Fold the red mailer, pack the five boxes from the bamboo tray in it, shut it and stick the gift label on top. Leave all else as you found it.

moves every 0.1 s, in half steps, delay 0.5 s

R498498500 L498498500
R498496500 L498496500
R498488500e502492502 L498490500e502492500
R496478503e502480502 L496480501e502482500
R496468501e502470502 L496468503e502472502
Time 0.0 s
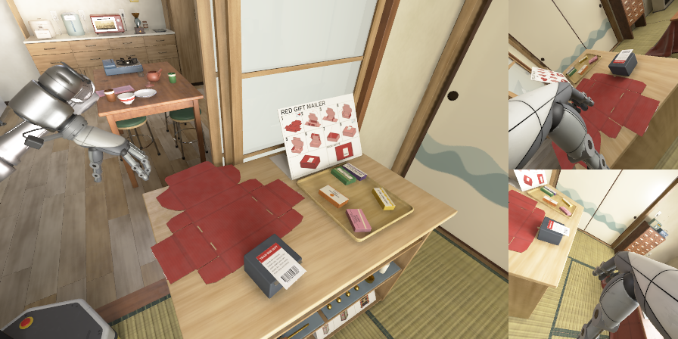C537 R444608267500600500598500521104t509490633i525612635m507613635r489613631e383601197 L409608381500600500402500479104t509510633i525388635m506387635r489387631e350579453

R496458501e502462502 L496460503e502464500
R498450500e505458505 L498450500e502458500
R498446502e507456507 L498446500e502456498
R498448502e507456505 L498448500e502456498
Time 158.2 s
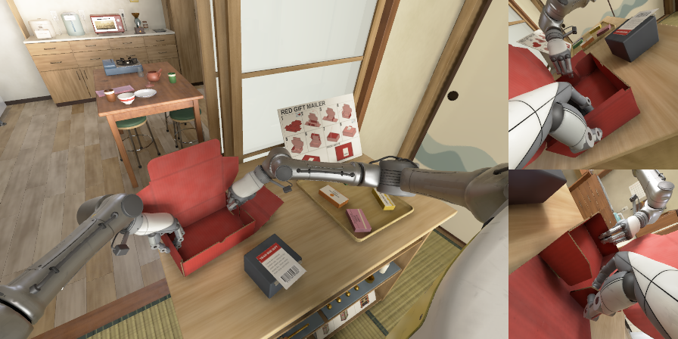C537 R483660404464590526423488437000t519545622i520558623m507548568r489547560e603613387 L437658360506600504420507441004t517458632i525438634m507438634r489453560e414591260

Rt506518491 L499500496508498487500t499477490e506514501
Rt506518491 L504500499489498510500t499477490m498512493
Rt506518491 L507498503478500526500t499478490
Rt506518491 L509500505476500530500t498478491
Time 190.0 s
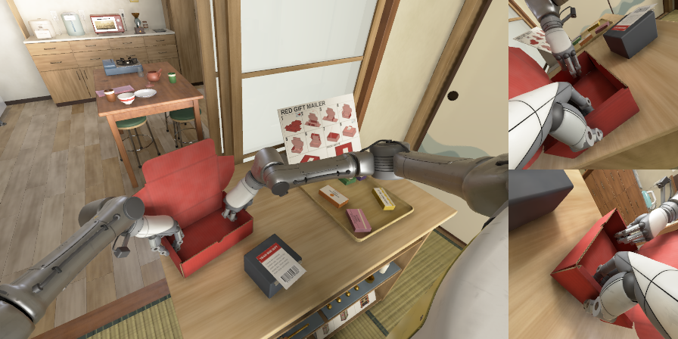C537 R486660397489592538420515442012t517540633i525568635m507567634r489546560e596602393 L437660360500600500420500440004t517460634i525439634m507440634r489453560e414590263

Rt502527488i498487496m499488495 Lt498472488
R502502500498498502500t502525489 Lt498472488
R504500499493494509500t501523490 Lt498472487i497510496
R506500501486492516500t501523490 Lt498472487
R506498501485490519500t501524490m500490496 Lt498472487
R507498503483490519500t501524490i499490497 Lt498472488
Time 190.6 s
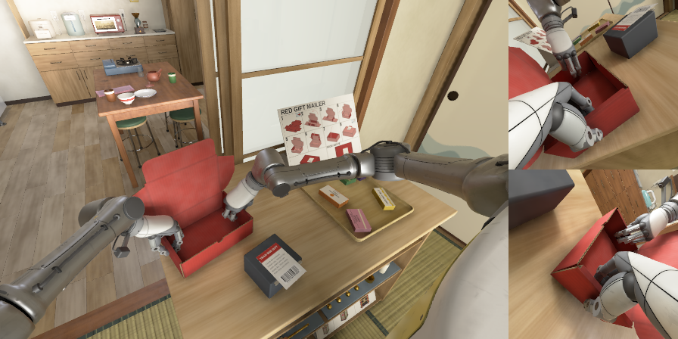C537 R486661398489591539420516442004t518544632i524564633m506564633r489546561e597603393 L437660360500600500420500440004t517460634i526440635m507440633r489453560e414590262

R504498501483490521500t501523489i499489496m500489495 Lt498472488
R504498501483490521500t501522490i499488496m499488495 Lt498472488
R504498501485490521500t500522490m499488494 Lt498472488
R504496501486492516500t500521490 Lt498472487
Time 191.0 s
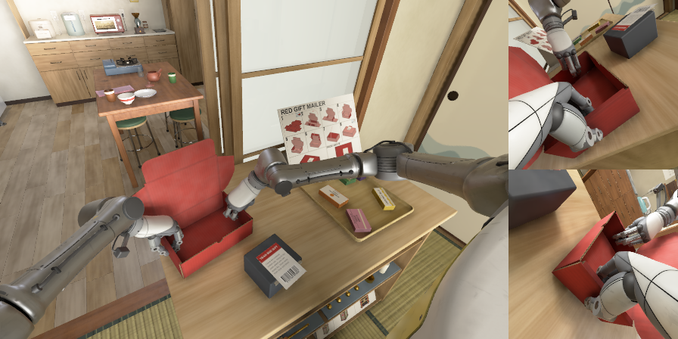C537 R486661398481593533422506438004t518544632i524564634m506564633r489546561e601603393 L437660360500600500420500440004t517460634i525439635m507440633r489453560e413590262

R502496500491496509500t500521490m499487493 Lt498472487
Rt500521490i498487495 Lt498472487
R500498498t500520491 Lt498472488
Rt500520491 Lt498472488
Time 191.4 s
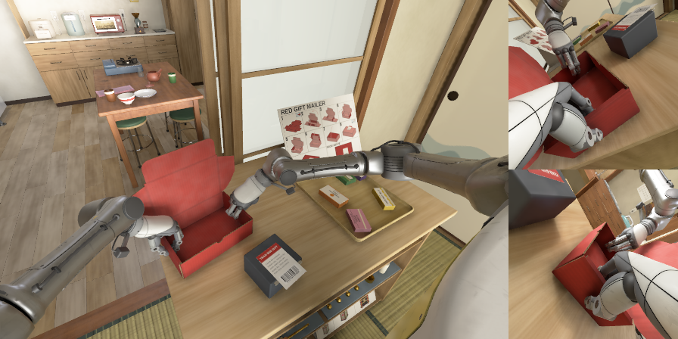C537 R486661398468592522426491433004t518545632i525565635m507565634r489546561e605603393 L437660360500600500420500440004t517460634i525440635m507440633r489453560e413589262

Rt499520491 Lt498472488
Rt499520491 Lt498472488
R500498498497500496500t499520491 Lt498472488
R498498498493502481500t499520491 Lt498472488
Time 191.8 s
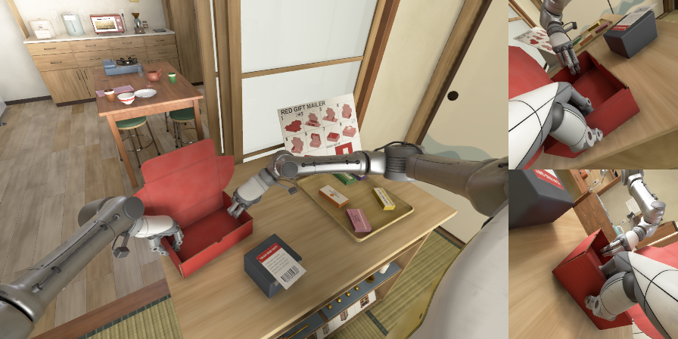C537 R486660398461591515430481431003t518546632i525565635m507565634r489546561e607604392 L437660360500600500420500440004t517460634i525440635m507440633r489453560e413589262

R494498499487502468500t499520491 Lt498472488
R492500501484504462500t499520491 Lt498472488
R494502501484504462500t499521491 Lt498472487
R496506501484504460500t499522490i498488495m499488494 Lt498472488
R496508501487504466500t499523490i499489496 Lt498472488
R500510500490504477500t499524489i499490496m499490495 Lt498472488
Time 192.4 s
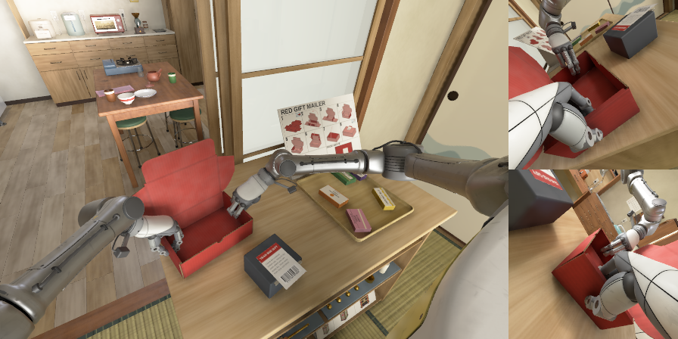C537 R487661398466593513429483432004t518545632i525565635m507565634r489546561e604602393 L437660360500600500420500440004t517460634i525440635m507440633r489453560e413590262

Rt500525489i499491497 Lt498472488
Rt500526488i498492497 Lt498472488
Rt500526488 Lt498472488
R504508501t499522490i499493497m500493497 L503496504t498475489i499509496m499512493
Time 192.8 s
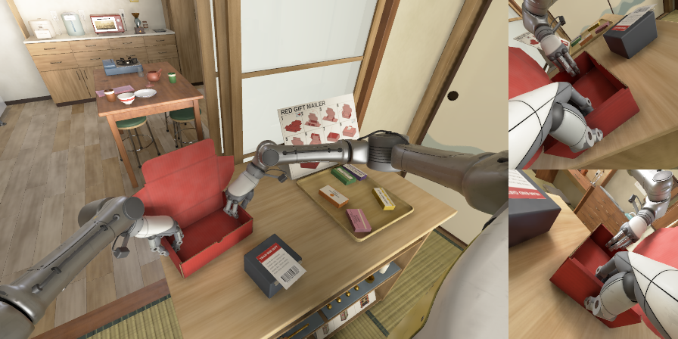C537 R486660398493600503424497435004t517543633i525563634m506563633r489547559e589594395 L437660360500600500420500440004t517460634i525439635m507440633r489453560e414590263

R504500501t498520491i500494497m500494497 L503492508t497477490i499507497m499511494
R505494505t498519492i500495498 L502488516t497478492m499510495
R504490516t498518493m500495498 L504490528500502500500t497479492i499505498
R506490525498502498500t497517493i499496499 L506492538t497480492m498509495
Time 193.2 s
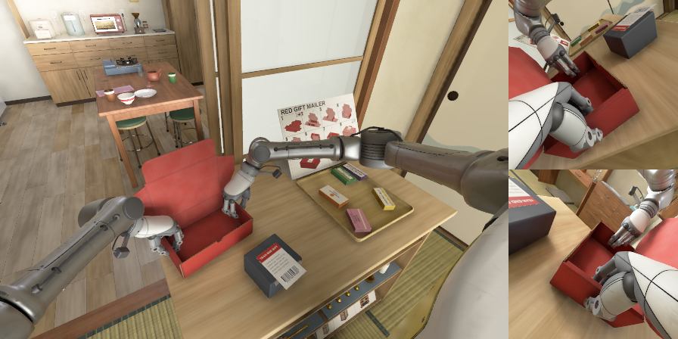C537 R486660398498600502424500435004t517542633i525562634m506562633r489547558e587594395 L437660360500600500420500440004t517460634i525439635m507440633r489453560e414590263

R505492536500504498500t497517493m500496498 L506494542500504500500t497480492
R506494540500504498500t497517493 L506494542t497480493i499504499
R504496542500504500500t497516494 L506494540502502500500t497481493
R505496536t497515494e484490500 L505494534502502502500t497481493
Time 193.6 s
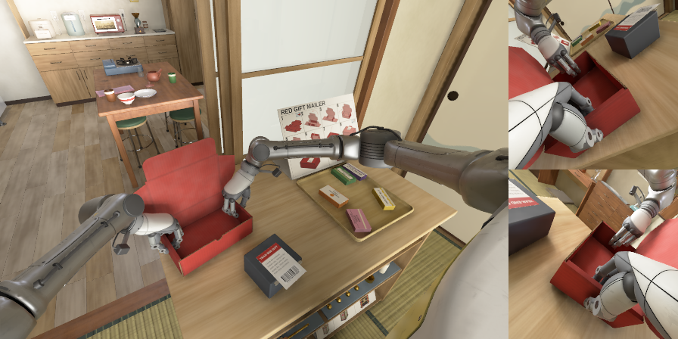C537 R486659399499600501424500436005t517542633i526563634m506562633r489547559e587593396 L436659362500600500420500440004t517461634i525440634m507440633r489453560e414589264

R503496520500502500500t497515494 L503496520t497481493m500509495
Rt497516494i499495498m500494498 Lt497481493
Rt497516494 Lt496482493
Rt497516494 Lt496482493
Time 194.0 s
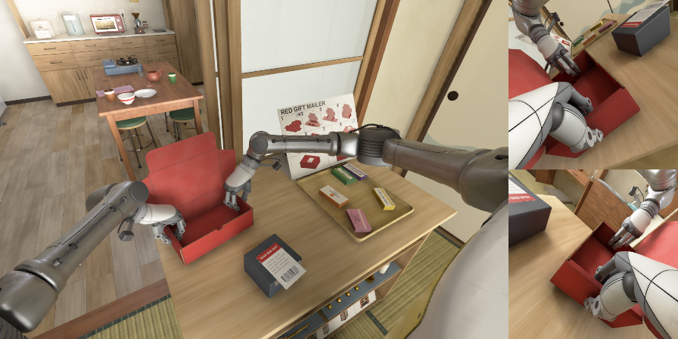C537 R487659406500600500422500437005t517542633i525563634m506563633r489546561e586592396 L437659370500600499418500442004t517461634i525439635m506440634r489453560e416590272

Rt497516494m500495498 Lt496482493 B499498500
Rt496516494 Lt496482493 B497490500
R504498499t496516494 Lt496482493 B493478500
Rt496516494 Lt496482493 B489464500
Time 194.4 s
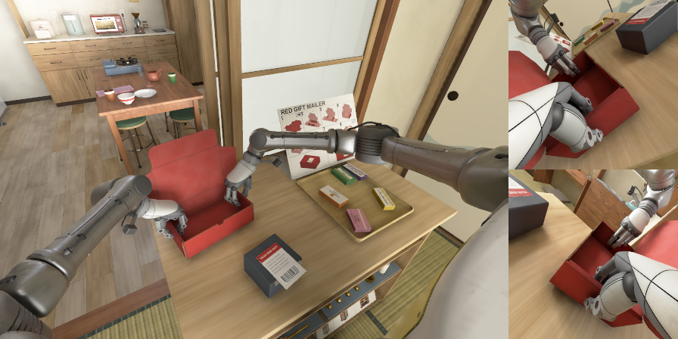C537 R487658410500600500422500438005t517542633i525563634m506563633r489546561e584591396 L437659374500600500418500443004t517460634i525439635m506440634r489453560e418590276

Rt496516494 Lt496482493 B486453499
Rt496516494 Lt496482493 B484444499
Rt496516494 Lt496482493 B482439499
Rt496516494m500494498 Lt496482493 B481438500
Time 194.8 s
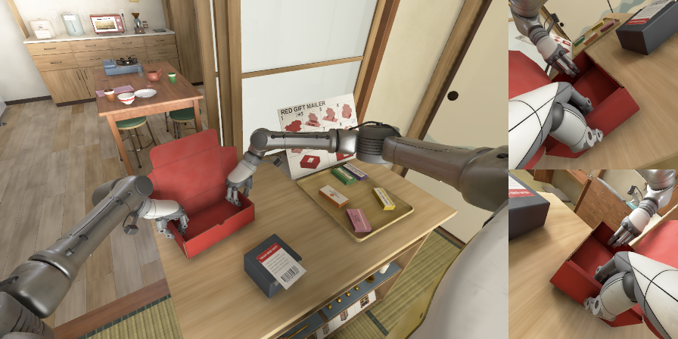C537 R489658410500600500422500438005t517542633i525563634m507563634r489546561e586591397 L439659374500600500418500443004t517460634i525439635m506440634r489453560e419590277

Rt496516494 Lt496482493 B481440499
Rt496516494 Lt496482493 B483445499
Rt496516494 Lt496482493 B486453499
Rt496516494 Lt496482493 B489464500
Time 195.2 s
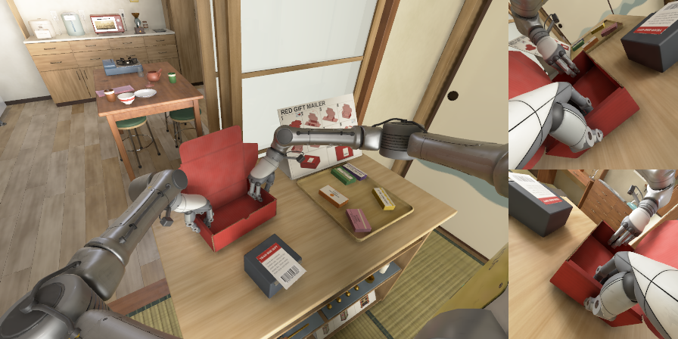C537 R514658418500600500421500438005t517542633i525563634m507563634r489546561e611591404 L463659382500600500418500443004t517460634i525439635m506440634r489453560e444590284

Rt496516494 Lt496482493 B493477500
Rt496516494 Lt496482493
Rt496516494 Lt496482493
Rt496516493 Lt496482493
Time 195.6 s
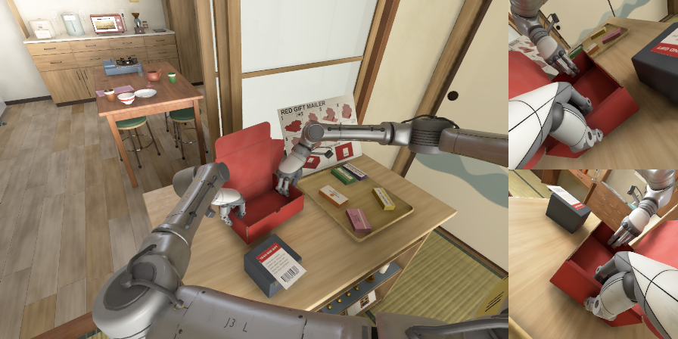C537 R537658424499600500421499438005t517542633i525564634m507563634r489546561e634591410 L487658388499600500418500443004t517460634i525439635m506440634r489453560e467590290

Rt496516493 Lt496482493
Rt495516493i500495499 Lt496482493
Rt495516494 Lt495482493
Rt495516494 Lt495482493
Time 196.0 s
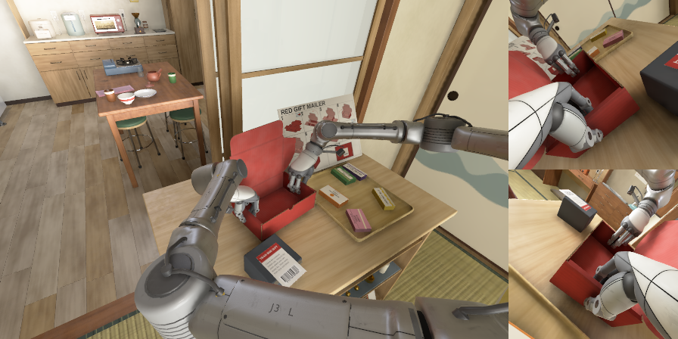C537 R543658426499600500421499438005t517542633i525564634m507563634r489546561e640591411 L493659390499600500418500443004t517460634i525439635m506440634r489453560e473590292

Rt495516493 Lt495482493
Rt495517493 Lt495482493
Rt495517493m499493497 Lt495482493
Rt495517493 Lt495482493
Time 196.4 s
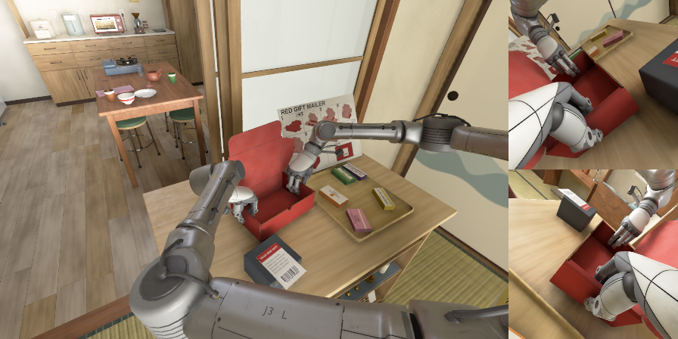C537 R542658426500600500421500438005t517542633i525564634m507563634r489546561e640591411 L492659389500600500418500443004t517460634i525439635m506440634r489453560e473590292

R502502498t495517493 L502502498t495482493
R500510498t495517493 L502508498t495482493
R500510498t495517493 L502510498t495483493
R502506498t495517493 Lt495482493
Rt495518493 Lt495483494
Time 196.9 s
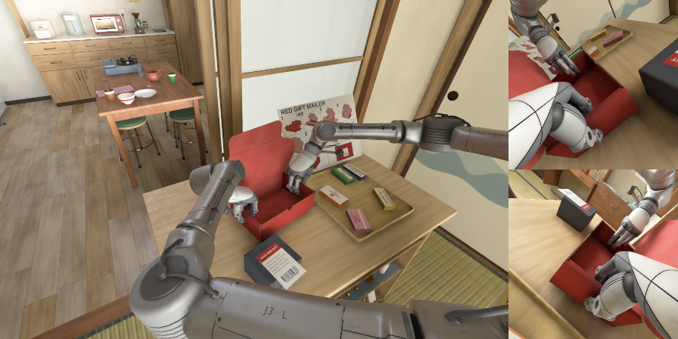C537 R542658425500600500421500438005t517542633i526564635m507563634r489546561e640591411 L492659389500600500418500443004t517460634i525439635m506440634r489453560e473590292

Rt495518493 L502500500t495482494
Rt496517494m500495498 Lt496483494m500508496
R500502498t498508497i499498499m500497499 Lt497492497i500502499m500504498
R497500496t500500499i500501500m499500500 L502498500t500500499i500499500m499500500
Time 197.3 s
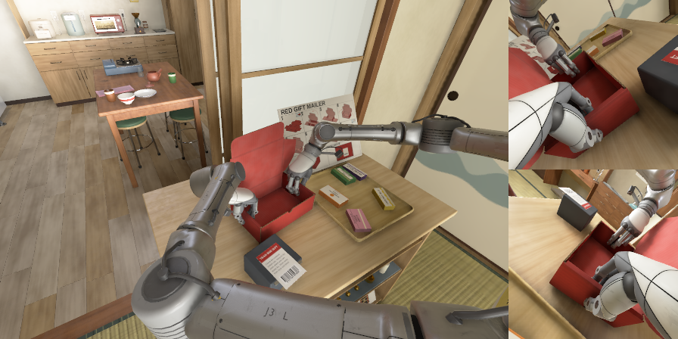C537 R542660425499600501421500438005t517542633i526563634m507563634r489547560e639591411 L492660389500600500418500443004t517460634i525439635m506440633r489453560e473591292

R497500494t500499500m500501500 Lm500499500
Lt500500499i500499500m500499500
R499498496t500501500i500502500m500502500 Lt500499500i500499500m500499500
Rt500501499i500502500m500502500 Lt500501500i500498500m500498500
R502488498t499496499i500506500m500506500r500500501 L502486500t499504500i500494500m500494500r500501501
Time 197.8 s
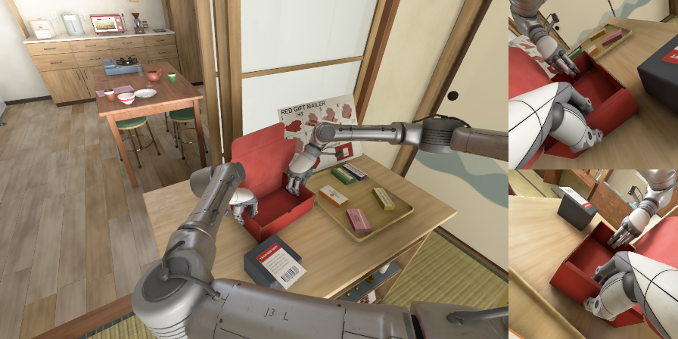C537 R542660425499600501421500438005t517541634i526563634m507563634r489547560e639592411 L492660389500600500418500443005t517461634i525439635m506440633r489453560e473591292

R502474500t498489499i500510501m500510501r500499502 L502472500t499509500i500491500m501490501r500502505
R504450497t497483500i500512501m500513502r500497507 L503446495t498510500i500491500m501490501r500503507
R507428493i500513501m500513502r500497507 L507420491t499506500r500503507
R525418490t498488500i500512500m500513500r500498507 L501410478502494498500i500497501m500497501r500501506
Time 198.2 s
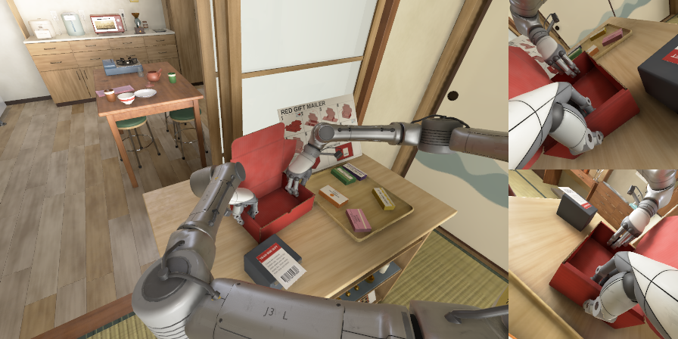C537 R541660425500600500421500438010t516538634i526564634m507564634r489546560e639592411 L492660389500600500418500443009t516463634i525438635m506439634r489453560e473591292

R547424491500502500500t498490500i500512500m500512500r500500504e549460519 L490414461503482495500r500500504
R580452496500504500500t498490500i500512500m500512500r500500503 L472434439505468493500t500499500
R611486499498506500500t498489500i500512500m500511500 L458458422509458493500e470470383
R630516502498506498500t498490500i500509500m500509500r500500501 L448476411511450490500r500500501e476468370
